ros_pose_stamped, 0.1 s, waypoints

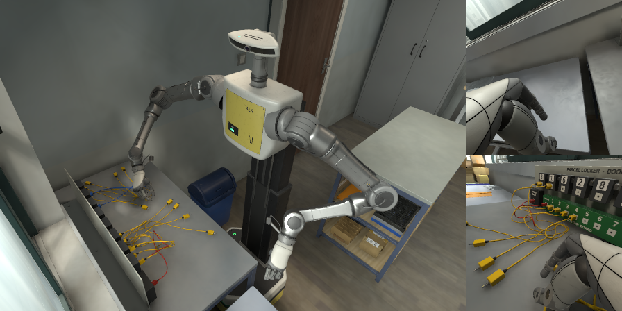R 407 -355 33, -30 41 -86, 80 60 0, 9, tips 16 34 133, 17 70 134, 7 47 80, -11 44 71. L 300 369 118, 9 -15 -98, -86 -50 0, 18, tips 15 -27 135, 16 -75 136, 7 -47 80, -11 -43 72. Base. Camera 845 701 1146, -55 -57 -61, -74 67 4
right_pose: {position: {x: 0.4072, y: -0.3549, z: 0.0325}, orientation: {x: -0.431, y: -0.863, z: -0.118, w: 0.235}}
right_gripper: {position: 0.0087}
right_thumb: {thumb_x: 0.0158, thumb_y: 0.0336, thumb_z: 0.1333}
right_index: {index_x: 0.0168, index_y: 0.0698, index_z: 0.1344}
right_middle: {middle_x: 0.0068, middle_y: 0.0473, middle_z: 0.0797}
right_ring: {ring_x: -0.0107, ring_y: 0.0438, ring_z: 0.0712}
left_pose: {position: {x: 0.3005, y: 0.3687, z: 0.1176}, orientation: {x: 0.864, y: -0.496, z: 0.075, w: 0.044}}
left_gripper: {position: 0.0179}
left_thumb: {thumb_x: 0.0146, thumb_y: -0.0267, thumb_z: 0.1347}
left_index: {index_x: 0.0164, index_y: -0.0745, index_z: 0.1355}
left_middle: {middle_x: 0.0066, middle_y: -0.0472, middle_z: 0.0803}
left_ring: {ring_x: -0.0107, ring_y: -0.0434, ring_z: 0.0715}
base: {forward: 0.0000, left: 0.0000, turn_left: 0.000}

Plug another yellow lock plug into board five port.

right_pose: {position: {x: 0.4088, y: -0.3564, z: 0.0206}, orientation: {x: -0.433, y: -0.863, z: -0.114, w: 0.233}}
right_gripper: {position: 0.0142}
right_thumb: {thumb_x: 0.0150, thumb_y: 0.0292, thumb_z: 0.1339}
right_index: {index_x: 0.0157, index_y: 0.0722, index_z: 0.1356}
right_middle: {middle_x: 0.0067, middle_y: 0.0477, middle_z: 0.0800}
right_ring: {ring_x: -0.0106, ring_y: 0.0433, ring_z: 0.0718}
left_pose: {position: {x: 0.3010, y: 0.3685, z: 0.1175}, orientation: {x: 0.864, y: -0.496, z: 0.075, w: 0.044}}
left_gripper: {position: 0.0185}
left_thumb: {thumb_x: 0.0150, thumb_y: -0.0267, thumb_z: 0.1347}
left_index: {index_x: 0.0162, index_y: -0.0742, index_z: 0.1355}
left_middle: {middle_x: 0.0065, middle_y: -0.0474, middle_z: 0.0806}
left_ring: {ring_x: -0.0106, ring_y: -0.0434, ring_z: 0.0716}
base: {forward: -0.0002, left: 0.0001, turn_left: -0.001}
